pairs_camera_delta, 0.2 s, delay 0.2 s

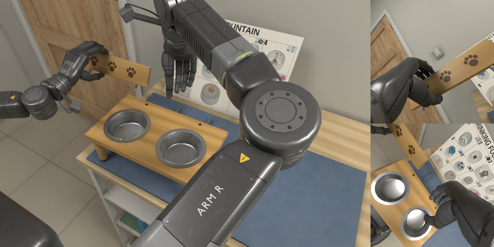R -35 -83 685, -8 92 37, 10 -37 93, 40, tips 15 19 124, 21 74 126, 4 74 125, -12 75 121, -28 77 109. L -254 -187 851, 46 -22 86, -21 91 35, 54, tips 15 -9 124, 22 -78 125, 4 -79 126, -13 -78 121, -27 -74 109. Base. Camera 681, -2 -70 -71

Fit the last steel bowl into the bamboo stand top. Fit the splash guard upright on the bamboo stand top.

R: position x=-2 y=-41 z=+20 rotation rx=-3.3 ry=+9.8 rz=+11.9 grip=-1 thumb thumb_x=+0 thumb_y=+1 thumb_z=+0 index index_x=-1 index_y=+0 index_z=+0 middle middle_x=+0 middle_y=+1 middle_z=+0 ring ring_x=+0 ring_y=+0 ring_z=+0 little little_x=+0 little_y=+0 little_z=+0 | L: position x=+3 y=+1 z=-1 rotation rx=-0.1 ry=+0.1 rz=+0.0 grip=-15 thumb thumb_x=+1 thumb_y=-28 thumb_z=-5 index index_x=-1 index_y=+15 index_z=-2 middle middle_x=-1 middle_y=+9 middle_z=-2 ring ring_x=+0 ring_y=+3 ring_z=+0 little little_x=+0 little_y=+0 little_z=+0 | base forward=+0 left=+0 turn_left=+0.0
